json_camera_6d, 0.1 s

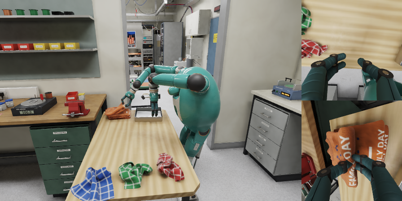R -254 45 1631, -54 82 20, 83 49 28, 0, tips 0 -6 141, 12 7 144, -12 8 145. L 22 84 1150, 2 95 32, -10 -32 94, 28, tips 0 23 146, 12 -22 147, -12 -22 147. Base. Camera 668, -2 -95 -32
{"right": {"position": [-0.254, 0.045, 1.631], "rotation": [-0.130, -0.311, 0.941, 0.830, 0.486, 0.275], "gripper": 0.000, "thumb": [0.000, -0.006, 0.141], "index": [0.012, 0.007, 0.144], "middle": [-0.012, 0.008, 0.145]}, "left": {"position": [0.022, 0.084, 1.150], "rotation": [-0.995, 0.048, -0.090, -0.100, -0.321, 0.942], "gripper": 0.028, "thumb": [0.000, 0.023, 0.146], "index": [0.012, -0.022, 0.147], "middle": [-0.012, -0.022, 0.147]}, "base": [0.000, 0.000, 0.000]}

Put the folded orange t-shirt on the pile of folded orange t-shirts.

{"right": {"position": [-0.251, 0.049, 1.634], "rotation": [-0.130, -0.316, 0.940, 0.835, 0.475, 0.276], "gripper": 0.000, "thumb": [0.000, 0.016, 0.128], "index": [0.012, -0.011, 0.135], "middle": [-0.012, -0.012, 0.134]}, "left": {"position": [0.022, 0.084, 1.150], "rotation": [-0.995, 0.048, -0.090, -0.100, -0.321, 0.942], "gripper": 0.028, "thumb": [0.000, 0.023, 0.146], "index": [0.012, -0.022, 0.147], "middle": [-0.012, -0.022, 0.147]}, "base": [0.000, 0.000, 0.000]}
